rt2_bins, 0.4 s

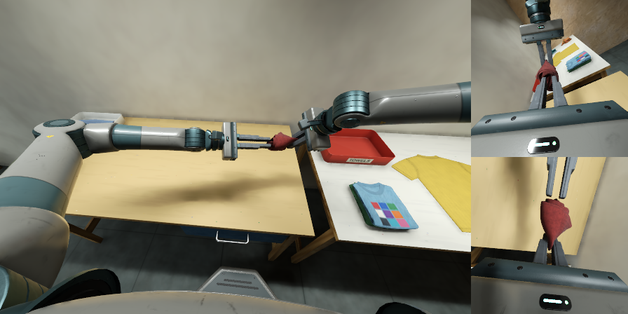R 605 -170 1044, 43 26 -86, 87 13 48, 10. L 573 -70 1071, 22 -96 -18, -87 -11 -48, 14. Base. Head 5 48. Camera 134 7 1473, 66 6 -75, 9 -100 0

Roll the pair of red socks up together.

0 130 121 127 128 128 128 244 128 128 128 128 128 128 226 128 128 128 128 128
